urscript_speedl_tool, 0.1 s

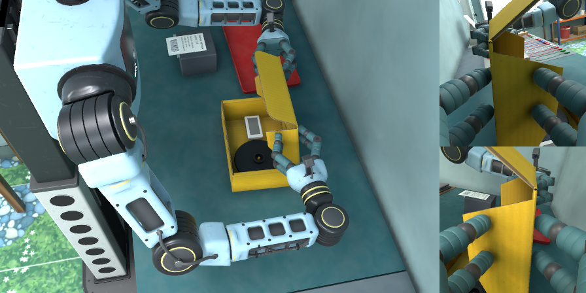R 155 829 581, -25 3 97, 95 -19 25, 35, tips 19 -26 131, 19 26 131, -19 25 131, -19 -26 131. L 132 829 786, -3 3 -100, -98 19 4, 34, tips 19 25 131, 19 -26 131, -19 -25 131, -19 26 131. Base. Camera 1022, -1 83 56, 100 1 0

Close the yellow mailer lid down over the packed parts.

speedl(in_tool([0.000, -0.007, 0.000, 0.01, 0.01, -0.04]), a=5) # right
rq_move(174) # right
set_thumb([-0.010, 0.005, 0.006]) # right
set_index([0.000, 0.000, 0.000]) # right
set_middle([0.000, 0.000, 0.000]) # right
set_ring([0.000, 0.009, -0.001]) # right
speedl(in_tool([0.000, 0.000, 0.000, -0.02, 0.00, 0.06]), a=5) # left
rq_move(178) # left
set_thumb([0.000, 0.000, 0.000]) # left
set_index([0.000, 0.000, 0.000]) # left
set_middle([0.000, 0.000, 0.000]) # left
set_ring([0.000, 0.000, 0.000]) # left
set_base([0.000, 0.000, 0.00])
